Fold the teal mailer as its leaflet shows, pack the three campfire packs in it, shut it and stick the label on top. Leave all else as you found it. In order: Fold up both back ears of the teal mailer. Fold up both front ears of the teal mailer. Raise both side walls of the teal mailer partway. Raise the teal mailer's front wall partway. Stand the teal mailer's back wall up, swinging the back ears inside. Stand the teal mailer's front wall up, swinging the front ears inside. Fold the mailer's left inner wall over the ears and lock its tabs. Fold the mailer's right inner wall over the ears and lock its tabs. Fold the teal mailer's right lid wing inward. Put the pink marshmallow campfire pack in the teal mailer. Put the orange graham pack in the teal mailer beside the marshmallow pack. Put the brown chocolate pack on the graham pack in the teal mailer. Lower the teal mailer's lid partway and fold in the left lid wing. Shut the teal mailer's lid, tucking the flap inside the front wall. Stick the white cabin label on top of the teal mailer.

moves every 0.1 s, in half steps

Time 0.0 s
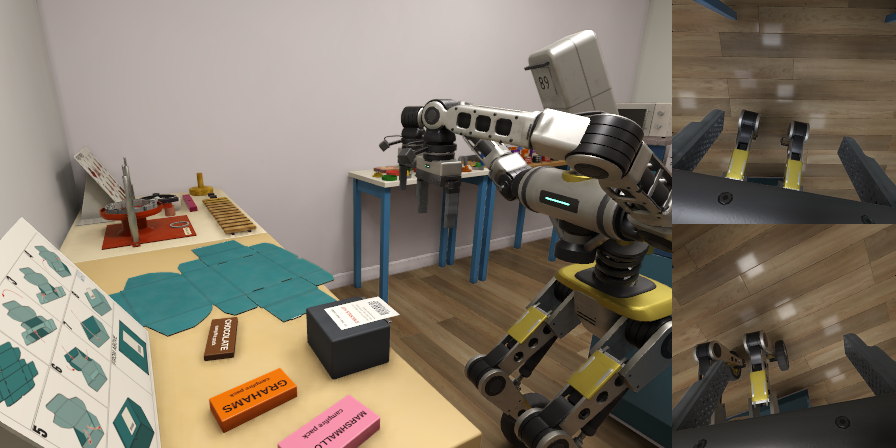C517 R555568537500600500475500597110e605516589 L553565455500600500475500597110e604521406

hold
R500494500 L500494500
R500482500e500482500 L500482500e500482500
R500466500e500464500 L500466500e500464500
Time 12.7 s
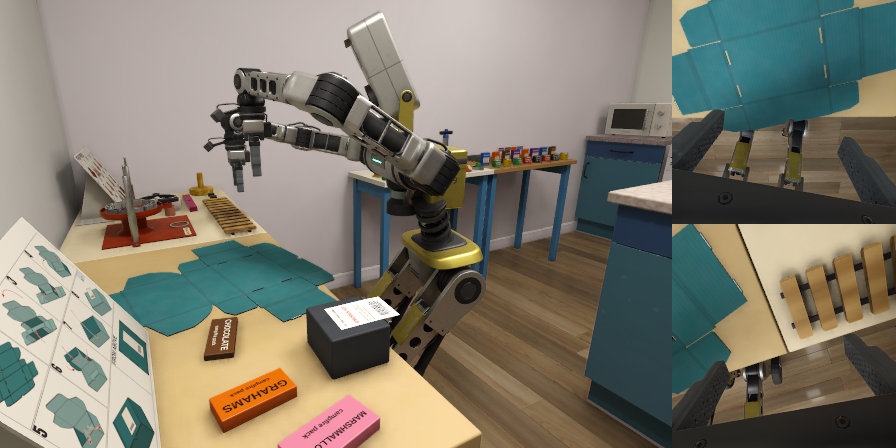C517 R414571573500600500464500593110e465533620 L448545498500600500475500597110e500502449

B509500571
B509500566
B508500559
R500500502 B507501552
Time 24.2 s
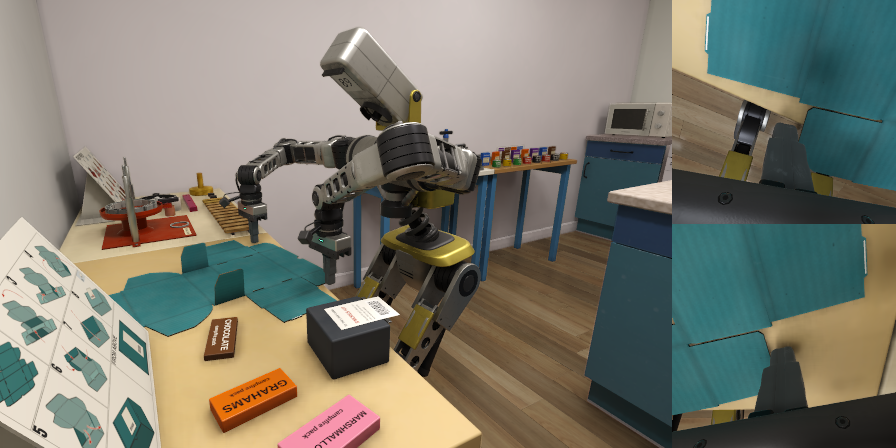C517 R432610550500600500438500578000e453546618 L494610472500600500437500578000e529523417

R502514497 L499514502
R506506494 L494506506
R509502489 L491502511
R509502489 L491502511
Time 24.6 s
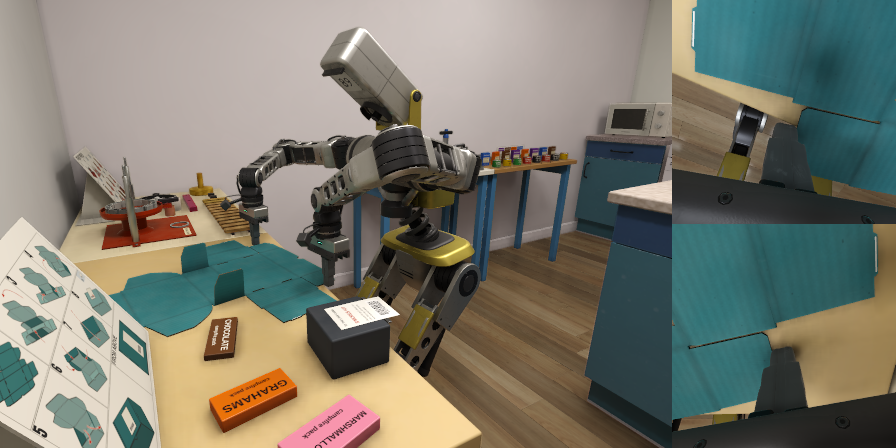C517 R433612549500600501438499578000e452546617 L493612473500600499437501578000e527525418

R507500492 L493500508
R507496492 L494496506
R507490492 L494490506
R506478490 L493478508
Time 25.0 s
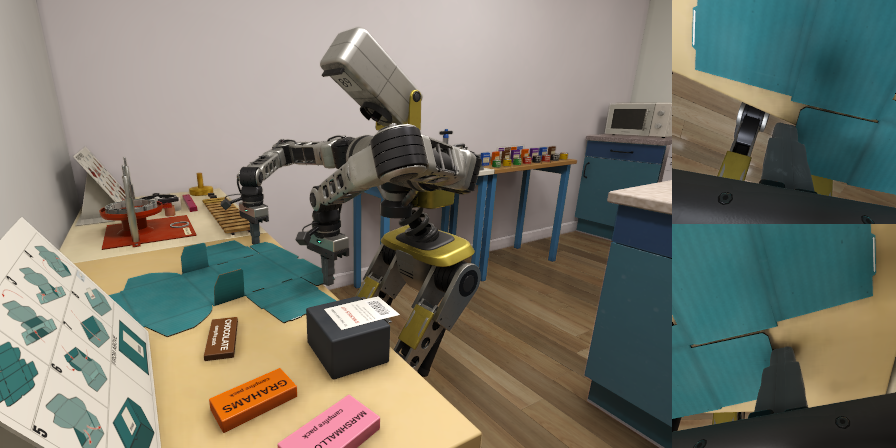C517 R433610549499600501438498578000e452546617 L493611473501600499437502578000e526524418

R509468489 L491466511
R513462485 L487460515
R515462481 L485458519e499474511
R518464476 L480462523
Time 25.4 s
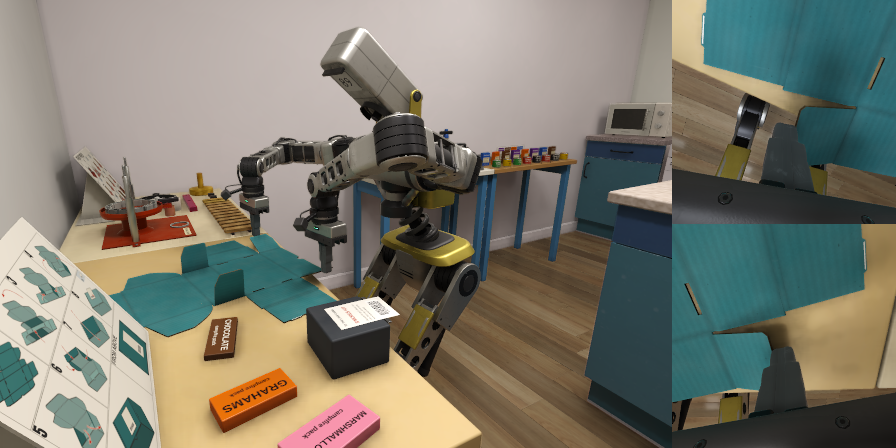C517 R434602547499600501438498578000e451545616 L492602475501600499437502578000e527520419

R520470477 L480470523
R511486488 L489486512
R497506505 L502504497
R483528522 L516524479
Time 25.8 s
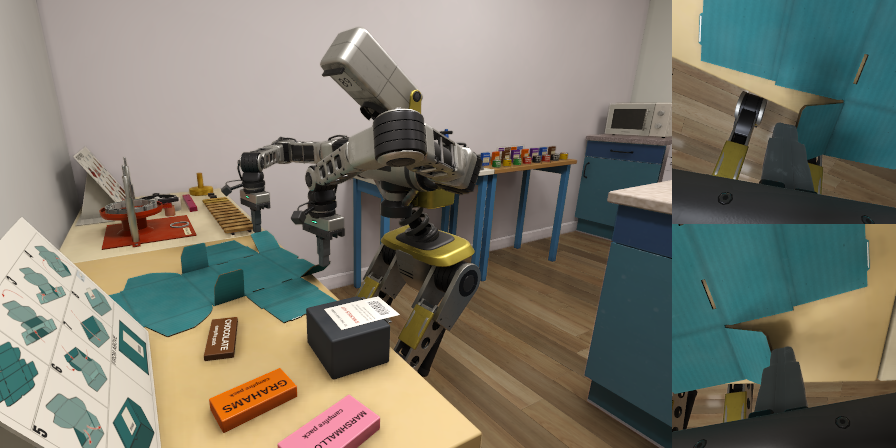C517 R436599545499600501438499578000e450545616 L491600477501600499437501578000e527518420

R476542530 L524540470
R482548524 L518550476
R492548509 L508550491
R503532495 L497530505
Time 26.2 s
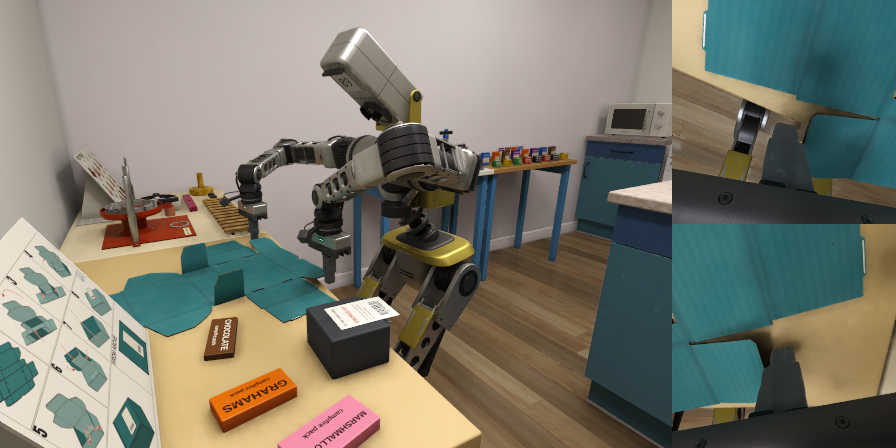C517 R432610550500600500438500578000e453546618 L494610472500600500437500578000e529524417

R510508487 L491508511
R512486486497500498500 L488486514501500503500
R510470487493500496500 L488470514506500506500
R516458479485500487500 L482456520515500513500e526482487
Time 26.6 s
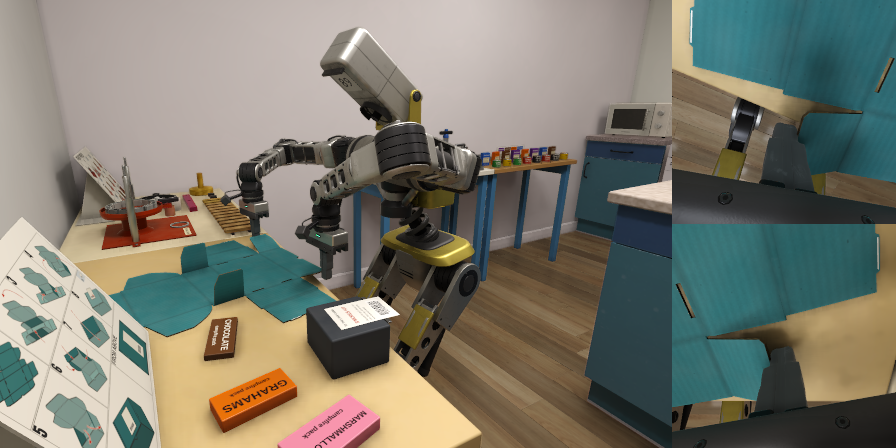C517 R434606547502600497438504578000e452546618 L492606475497600503437496578000e528523418

R525452468475500479500 L476452530526500519500e538488478
R533456459470500476500 L467456541532500525500
R537464454468500475500 L462466547532500525500
R540478449470500476500e502494505 L460480551530500524500
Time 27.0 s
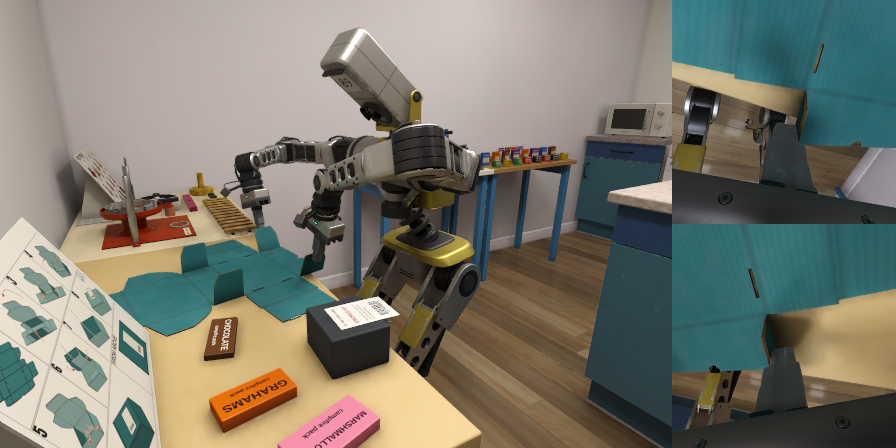C517 R442598538520595475441531574000e454545620 L485598484480595524441469574000e534523414

R541494448472500477500e498496499 L459492552528500523500
R540508449474500481500 L460508551526500519500
R538520453478500483500 L462522547522500517500
R535532458483500486500 L466534543517500514500
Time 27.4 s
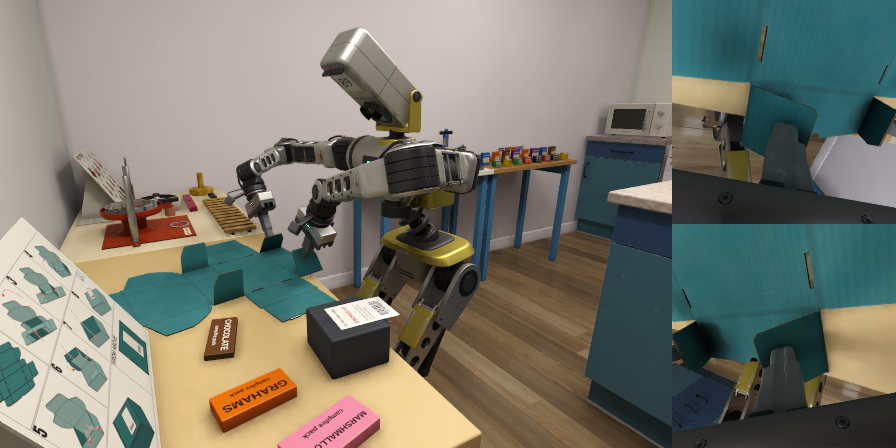C517 R450600527532586460446552567000e453545619 L476601494468586541446448567000e531531413

R530540464488500489500 L470538536512500511500
R524538470492500493500 L476536530508500507500
R518532476495500497500 L482532524
R512518486 L489520515502500501500
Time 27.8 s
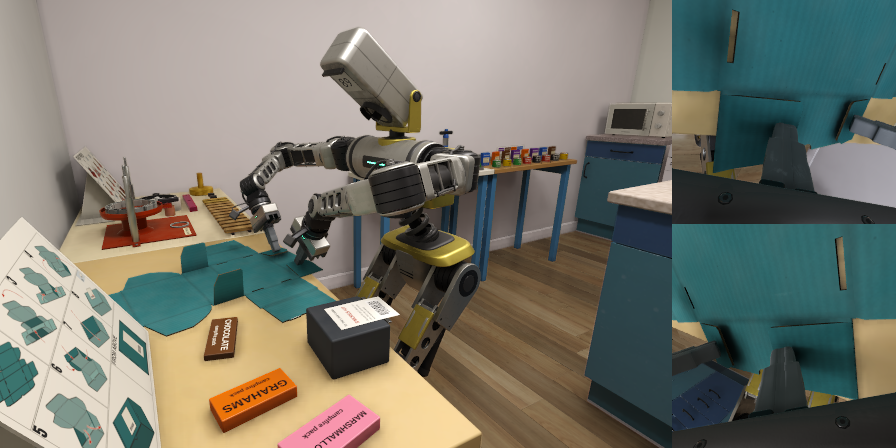C517 R455608521536582455449557564000e450549615 L472608500465582544449443564000e526539416

R500504500502500501500 L499504502500500500500
R483482522508500507500 L517480478492500493500
R463462546517500514500 L536462453483500486500e524436490
R446454566530500524500 L552456433470500476500
